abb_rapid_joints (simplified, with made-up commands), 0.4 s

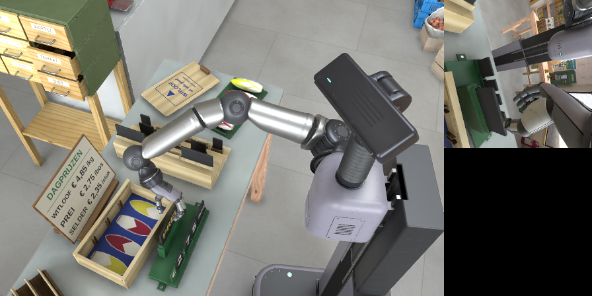R joints 110 10 46 58 -15 -90 -159, 506 5 1018, 7 38 -92, -100 4 -6, 34, tips 12 16 104, 17 63 105, 4 61 105, -11 61 102. Torso joints 823. Base. Camera 294 584 2123, 6 -60 -80, -99 -11 0
MoveAbsJ [109.9,9.9,46.5,57.6,-15.5,-90.3,-159.0], v10, fine, tool0;
g_MoveTo 33.9;
Set_thumb [12.3,15.6,104.2];
Set_index [17.4,62.7,105.1];
Set_middle [3.6,61.4,104.8];
Set_ring [-10.5,60.8,102.3];
Set_torso [823.1];
Set_base [0.0,0.0,0.0];

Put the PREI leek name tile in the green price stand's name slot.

MoveAbsJ [119.6,15.2,47.6,71.3,-13.9,-88.2,-153.8], v150, fine, tool0;
g_MoveTo 34.4;
Set_thumb [12.3,15.5,104.0];
Set_index [17.3,62.8,105.0];
Set_middle [3.7,62.0,104.8];
Set_ring [-10.5,63.3,102.5];
Set_base [-0.2,-0.1,0.0];
